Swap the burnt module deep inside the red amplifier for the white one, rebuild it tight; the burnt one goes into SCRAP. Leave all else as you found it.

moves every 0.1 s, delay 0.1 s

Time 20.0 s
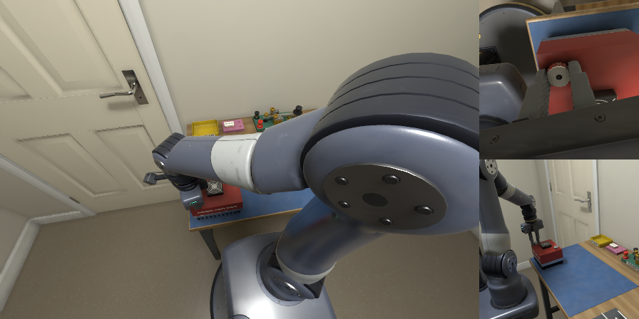C553 R468633309499600500454499589024e527525271

R501499499499439499500
R501499499499441499500
R501499499499441499500
R501499499500440499500
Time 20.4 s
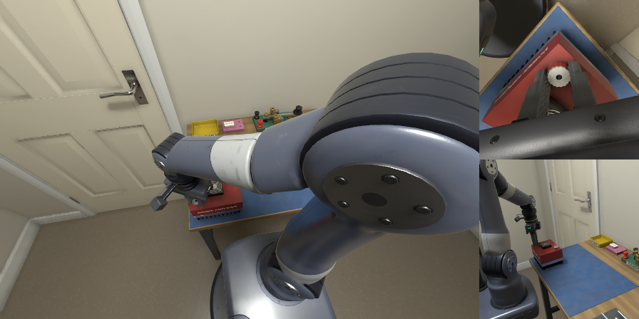C553 R467633309500600500402500520024e527525271

R502499499500440499500
R502499499500440499500
R502499499499440499500
R502499499500440499500
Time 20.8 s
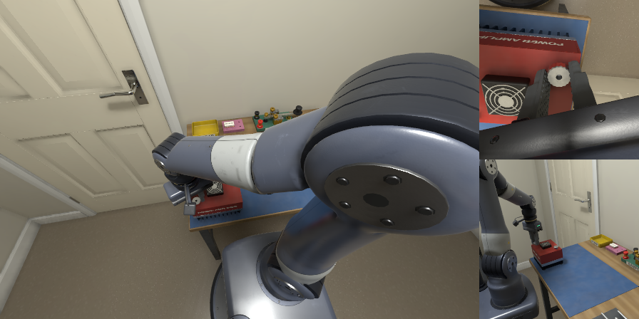C553 R467633309499600501423500436024e527525271

R502499499500440499500
R502499499500440499500
R502500499500440499500
R502500499500440499500
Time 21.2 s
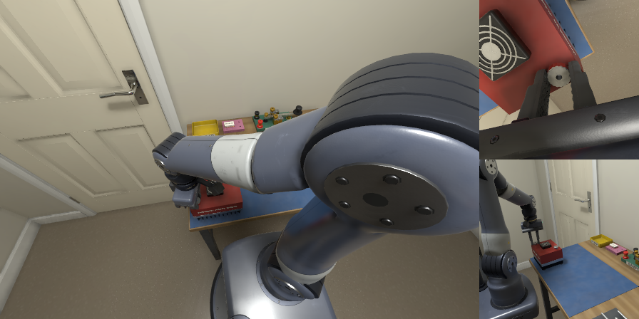C553 R467633309499600500502500400024e527525271

R502500499500439499500
R502500500500440499500
R502499500500439499500
R502499500500440499500
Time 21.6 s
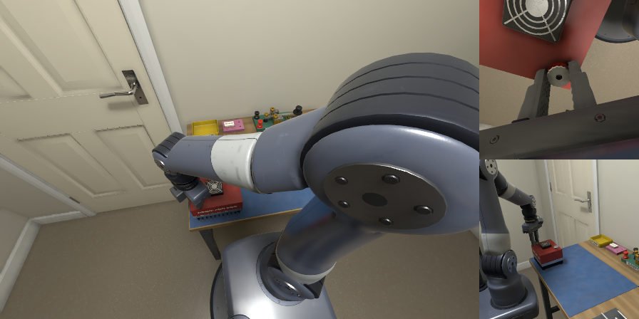C553 R467633308499600500580500439024e527525271

R502499500500440499500
R502499500500439499500
R502500500500440499500
R502500500500444500510
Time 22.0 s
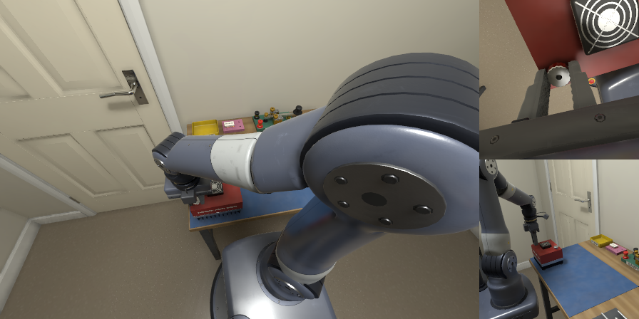C553 R467633309500600500597500525024e527525271

R501500500500465500507
hold
R501499500
hold
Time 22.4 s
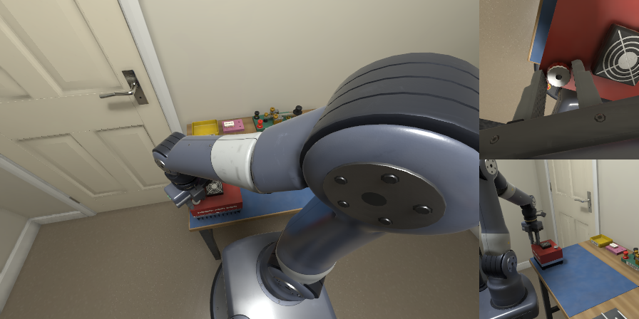C553 R468633309499600500570501571031e527525271

hold
hold
R500500500500525500500
R500500500500550500500
R501500500500559500500
